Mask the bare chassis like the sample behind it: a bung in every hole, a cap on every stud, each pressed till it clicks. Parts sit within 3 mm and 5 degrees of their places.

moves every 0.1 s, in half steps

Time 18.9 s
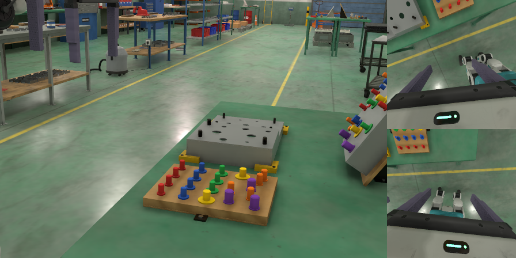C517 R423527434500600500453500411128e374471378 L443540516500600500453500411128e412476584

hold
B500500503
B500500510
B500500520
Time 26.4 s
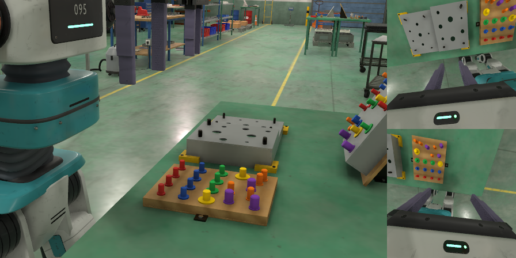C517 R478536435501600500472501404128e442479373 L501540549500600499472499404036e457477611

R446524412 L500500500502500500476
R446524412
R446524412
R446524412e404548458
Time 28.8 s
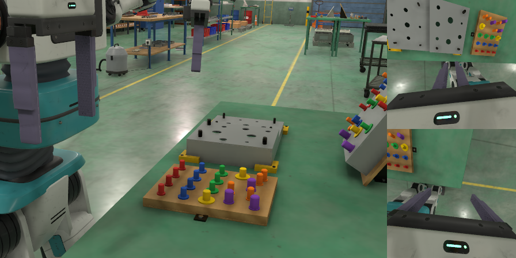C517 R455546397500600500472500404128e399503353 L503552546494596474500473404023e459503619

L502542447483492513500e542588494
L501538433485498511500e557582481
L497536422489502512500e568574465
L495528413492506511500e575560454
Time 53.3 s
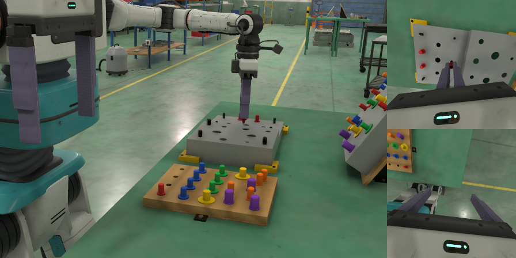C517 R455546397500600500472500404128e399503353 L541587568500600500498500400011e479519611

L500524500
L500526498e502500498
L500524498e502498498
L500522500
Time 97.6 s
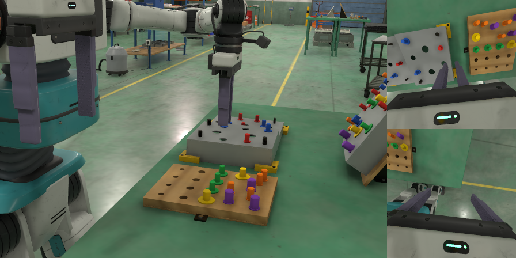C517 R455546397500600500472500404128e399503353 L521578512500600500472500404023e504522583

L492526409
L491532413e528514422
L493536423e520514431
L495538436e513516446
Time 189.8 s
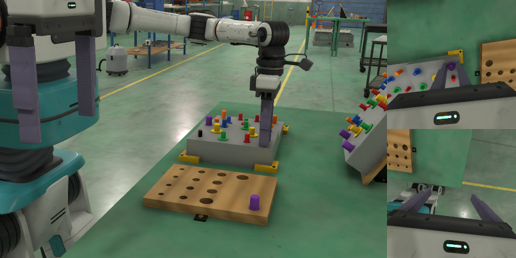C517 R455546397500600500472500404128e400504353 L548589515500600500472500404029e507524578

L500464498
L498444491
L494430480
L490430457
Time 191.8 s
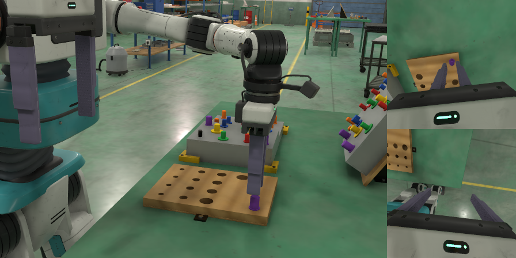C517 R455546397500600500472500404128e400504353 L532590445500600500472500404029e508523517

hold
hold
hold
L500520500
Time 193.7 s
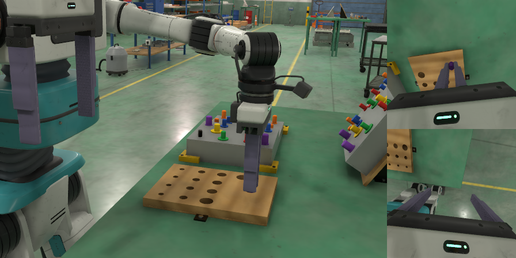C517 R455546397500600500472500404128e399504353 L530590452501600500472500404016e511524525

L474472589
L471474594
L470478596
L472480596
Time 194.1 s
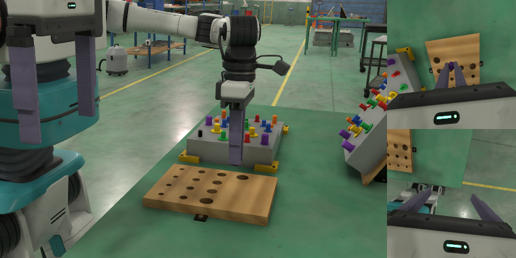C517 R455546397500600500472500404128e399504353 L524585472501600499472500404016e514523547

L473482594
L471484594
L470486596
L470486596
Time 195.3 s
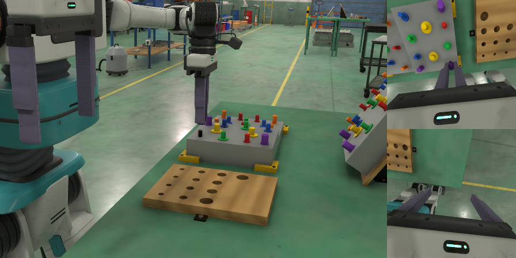C517 R455546397500600500472500404128e399504353 L507580526501600499472500404016e492520600

hold
hold
hold
L500508500
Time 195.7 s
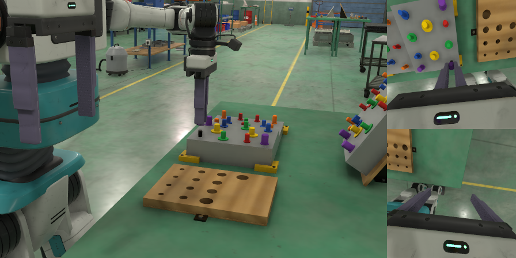C517 R455546397500600500472500404128e400504353 L507580527500600500472500404016e491520601

L500518500
L500522500
L500524498
L500524500
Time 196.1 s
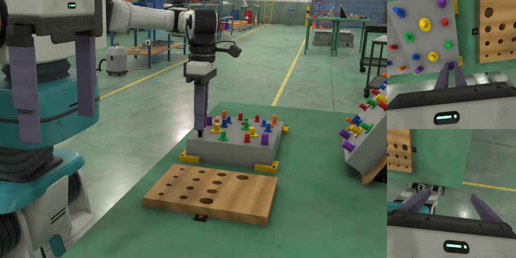C517 R455546397500600500472500404128e400504353 L507585527500600500472500404016e491522600

L500526500
L500530500
L500532500
L500524500
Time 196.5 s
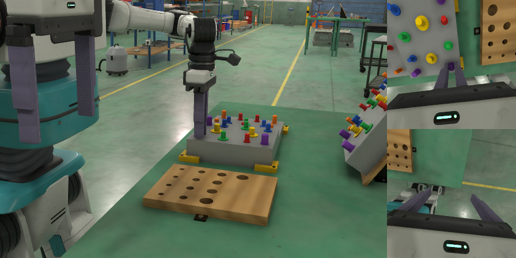C517 R455546397500600500472500404128e400504353 L507589527501600500472500404018e491523601

L500522500
hold
hold
L500512500
L500502500500500502511
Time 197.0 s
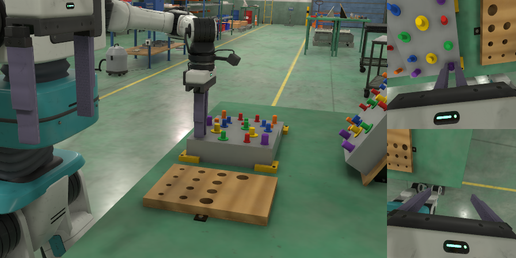C517 R455546397500600500472500404128e399504353 L507589527501600500472500404018e491523600

L500500500
hold
hold
L500498500
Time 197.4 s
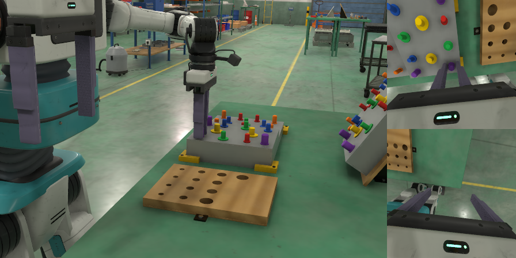C517 R455546397500600500472500404128e400504353 L507589527500600500472500404029e491523600

L500482500
L498460502
L493438503
L489422502500500500540
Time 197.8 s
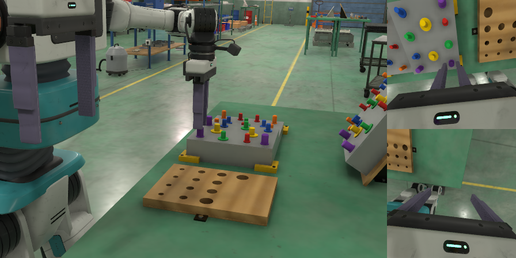C517 R455546397500600500472500404128e400504353 L507581527500600500472500404029e491521601

L483410505500500500540
Re500500500 L476404507502500500540e504460499
L472412509502500502540
L470426508500500502540
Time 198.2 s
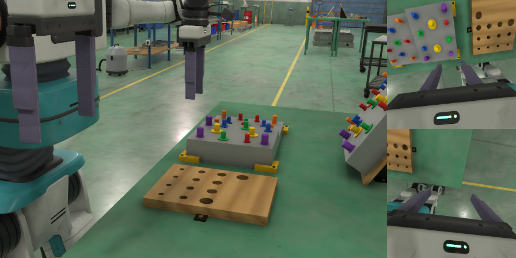C517 R455546397500600500472500404128e400504353 L502561529501600500472500404069e491513601

L474446507500500502540
L483464505502500502540
L491482502502500500540
L498496500500500500538
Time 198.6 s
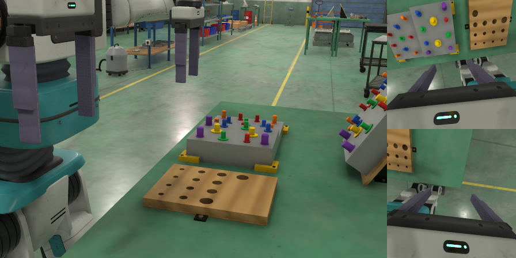C517 R455546397500600500472500404128e400504353 L498552530500600500472500404109e492510601

L500500500
hold
hold
hold
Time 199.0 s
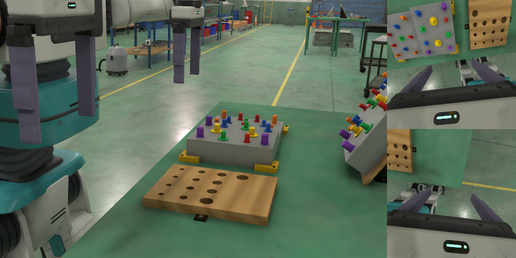C517 R455546397500600500472500404128e400504353 L498552530500600500472500404128e491510601

hold
hold
hold
hold
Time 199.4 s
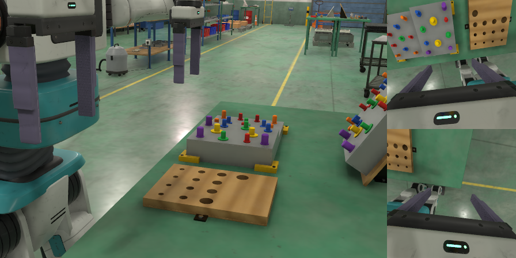C517 R455546397500600500472500404128e400504353 L498552530500600500472500404128e491510601

hold
hold
hold
hold
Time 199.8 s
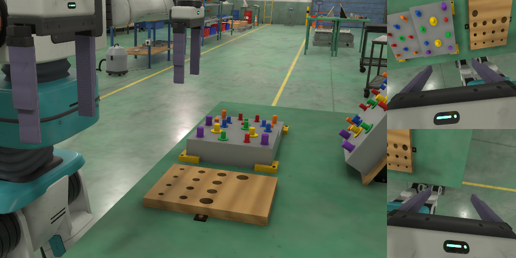C517 R455546397500600500472500404128e400504353 L498552530500600500472500404128e491510601

done
